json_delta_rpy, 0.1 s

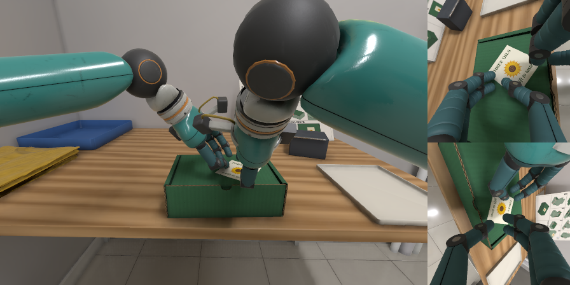R 521 -60 116, 71 -4 -71, 70 -13 70, 14, tips 0 -16 146, 12 15 147, -12 15 147. L 593 -23 95, 35 -56 -75, -92 -4 -40, 10, tips 0 13 145, 12 -14 146, -12 -14 146. Base. Head 0 18. Camera 201 0 261, 95 0 -31, 0 -100 0

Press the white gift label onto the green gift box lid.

{"right": {"position": {"x": -0.8, "y": 1.2, "z": -2.3}, "rotation": {"roll": -1.0, "pitch": -0.8, "yaw": -0.4}}, "left": {"position": {"x": 0.4, "y": 0.5, "z": -0.8}, "grip": 0.10}}
